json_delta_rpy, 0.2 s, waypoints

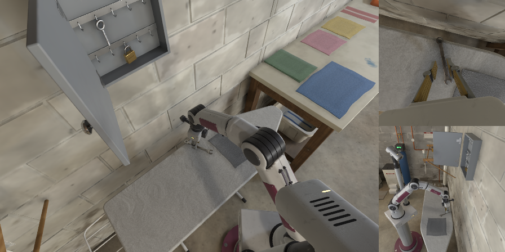R 451 429 926, 5 9 -99, 94 -35 1, 30. Camera -91 336 1892, 56 12 -82, 10 -99 -7

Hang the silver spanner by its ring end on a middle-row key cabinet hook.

{"arm": {"position": {"x": 4.6, "y": -1.7, "z": -12.8}, "rotation": {"roll": -1.2, "pitch": 0.7, "yaw": -0.5}}}
